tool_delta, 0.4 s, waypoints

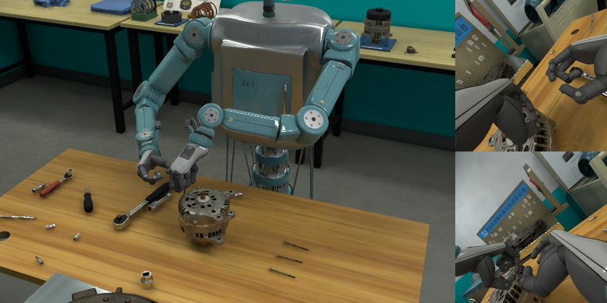R -180 796 1294, 77 7 -64, -64 0 -77, 10, tips 18 30 107, 17 65 108, 7 44 74. L -130 816 1251, 0 100 0, 62 0 79, 0, tips 18 -35 107, 19 -53 108, 6 -45 62. Base. Camera 958, -1 48 87, 100 1 0

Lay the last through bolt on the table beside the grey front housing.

R501500511500500500499t500500500i500500500m500500500 L500500474500500499500t500491495i502509494m500500500 B500500500
